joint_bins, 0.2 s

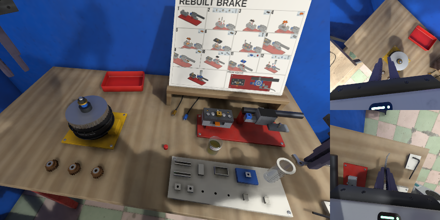R joints 113 92 -117 121 -93 86 -57, 333 -421 55, 1 0 -100, -100 6 -1, 7. L joints 123 58 -95 103 -83 108 -92, 456 342 287, 19 18 -97, 71 -71 1, 20. Torso joints 334. Base. Head 0 48. Camera 149 0 482, 67 0 -74, 0 -100 0

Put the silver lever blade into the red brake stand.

133 104 140 109 146 139 149 0 128 128 128 128 128 128 128 39 128 128 128 128 128 128
